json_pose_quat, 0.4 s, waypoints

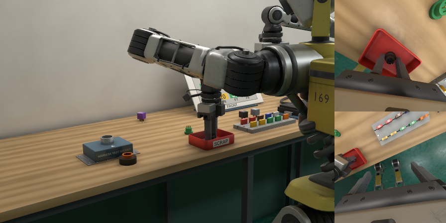R 368 -101 215, 0 0 -100, 0 -100 0, 110. L 386 125 28, 0 0 -100, 59 -81 0, 31. Base. Camera -717 716 407, 91 -36 -23, -37 -93 -3
{"right": {"position": [0.368, -0.101, 0.215], "rotation": [0.000, -1.000, 0.000, 0.000], "gripper": 0.110}, "left": {"position": [0.386, 0.125, 0.028], "rotation": [0.000, -0.951, -0.310, -0.001], "gripper": 0.031}, "base": [0.000, 0.000, 0.000]}

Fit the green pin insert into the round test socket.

{"right": {"position": [0.369, -0.101, 0.215]}, "left": {"position": [0.386, 0.125, 0.033], "gripper": 0.048}}
